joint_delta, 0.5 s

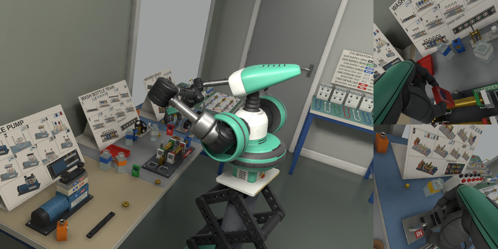R joints 125 49 -120 103 67 -73 90, 580 -249 164, 0 0 -100, 85 -52 0, 24, tips 15 20 124, 15 74 125, 6 43 74, -10 40 66, -21 39 59. L joints 126 24 -108 118 79 -92 122, 443 38 188, -1 0 -100, -86 -52 1, 16, tips 16 -25 124, 16 -69 125, 6 -45 62, -10 -43 56, -22 -42 51. Torso joints 229. Base. Camera -440 1208 882, 51 -75 -42, -77 -61 17

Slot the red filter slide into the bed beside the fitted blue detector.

R500499500503498499505499t500500500i500499500m500500500r500500499l500500500 L433334495442434563509485t501482495i502518495m500500500r500500499l500500500 B500500500
